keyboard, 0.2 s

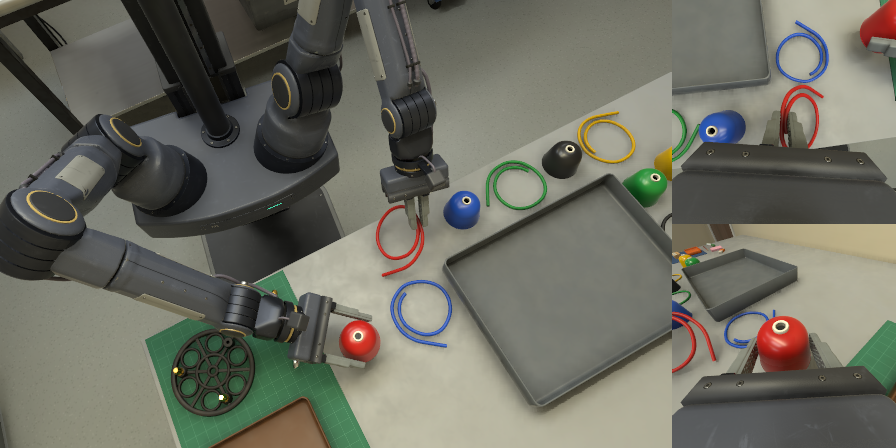R -13 857 149, 89 44 -15, -18 2 -98, 71. L 100 829 366, 12 88 -45, -96 -1 -27, 11. Camera 1773, -6 91 40, 100 7 0

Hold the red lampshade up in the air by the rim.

R> a1 r13 w2 q6 l1 x3 L> a15 r19 s6 k1 e6 x10
